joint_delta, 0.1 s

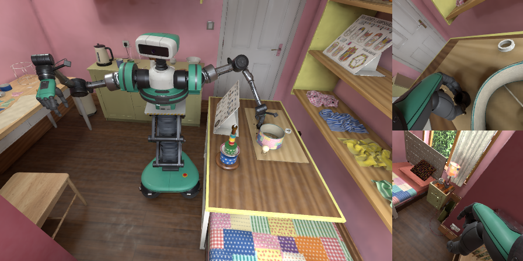R joints 38 76 13 105 89 -100 15, 417 -411 1208, 0 17 -99, 100 10 1, 39, tips 15 10 125, 15 83 126, 6 44 74, -10 40 66, -21 39 59. L joints 48 119 -100 94 77 -61 137, 17 720 835, -1 1 -100, 86 -50 -1, 27, tips 15 -26 124, 24 -68 125, 6 -68 125, -10 -40 66, -22 -39 59. Torso joints 272. Base. Camera 1147 172 1705, -77 4 -64, 2 100 3

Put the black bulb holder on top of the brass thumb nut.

R499500501500500500500501t500500500i500501500m500500500r500500500l501500500 L500500500500500500500484t501493498i499503499m499501499r500500497l501500498 B500500500
